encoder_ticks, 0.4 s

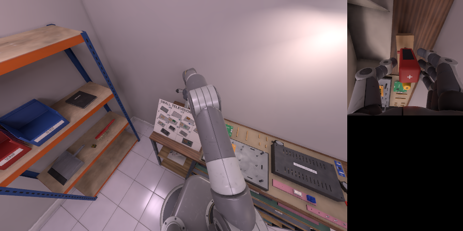R joints -45 56 -20 63 -7 74 -1, 649 392 1036, 4 -5 -100, 99 14 4, 54, tips 0 -33 175, 30 38 180, 0 44 178, -30 40 180. Torso joints 880. Base. Head 28 52. Camera 7 192 1742, 54 29 -79, 47 -88 0
1532,2686,1824,2762,1971,2894,2034,54,0,-33,175,30,38,180,0,44,178,-30,40,180,880,0,0,2048,2366,2639

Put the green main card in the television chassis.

1532,2686,1824,2762,1971,2894,2034,63,0,-43,175,30,42,178,0,42,178,-30,42,178,880,0,0,2048,2364,2639
